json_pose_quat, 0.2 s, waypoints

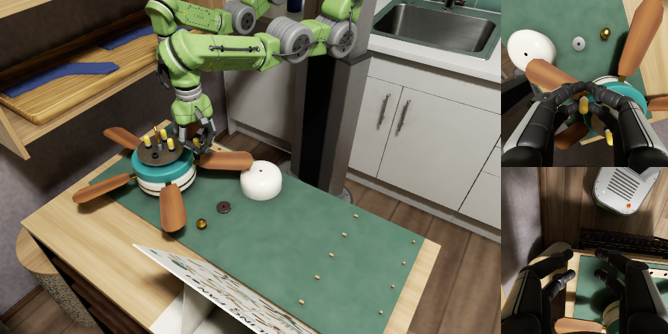R 463 -155 138, 0 0 -100, -45 89 0, 31, tips 18 -24 146, 18 23 146, -18 23 146, -18 -23 146. L 586 210 182, -1 0 -100, 99 -17 -1, 0, tips 19 7 146, 18 -6 146, -18 -15 147, -18 13 146. Base. Camera 888 878 786, -41 -59 -69, -81 59 -3
{"right": {"position": [0.463, -0.155, 0.138], "rotation": [0.002, 0.232, -0.973, 0.000], "gripper": 0.031, "thumb": [0.018, -0.024, 0.146], "index": [0.018, 0.023, 0.146], "middle": [-0.018, 0.023, 0.146], "ring": [-0.018, -0.023, 0.146]}, "left": {"position": [0.586, 0.210, 0.182], "rotation": [0.001, -0.765, -0.645, 0.005], "gripper": 0.000, "thumb": [0.019, 0.007, 0.146], "index": [0.018, -0.006, 0.146], "middle": [-0.018, -0.015, 0.147], "ring": [-0.018, 0.013, 0.146]}, "base": [0.000, 0.000, 0.000]}

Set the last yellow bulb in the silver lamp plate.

{"right": {"position": [0.462, -0.155, 0.138], "rotation": [0.002, 0.232, -0.973, -0.001]}, "left": {"position": [0.634, 0.187, 0.188], "rotation": [0.000, -0.855, -0.518, -0.001], "thumb": [0.019, 0.006, 0.145], "index": [0.018, -0.002, 0.144], "middle": [-0.018, -0.009, 0.144], "ring": [-0.018, 0.008, 0.145]}}
